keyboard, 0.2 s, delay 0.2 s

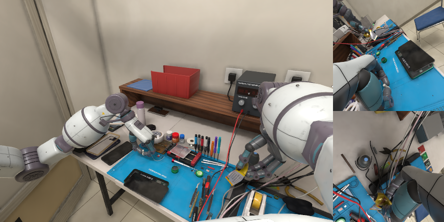R 258 449 426, -64 76 -12, 76 59 -28, 12, tips 22 33 153, 30 68 155, 6 63 154. L -112 529 601, 1 100 3, -91 -1 42, 0, tips 24 -44 133, 27 -70 136, 9 -56 79. Camera 560, -1 47 88, 100 2 0

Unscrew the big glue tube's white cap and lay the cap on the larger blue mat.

R> a5 f10 w5 j2 x12 L> f1
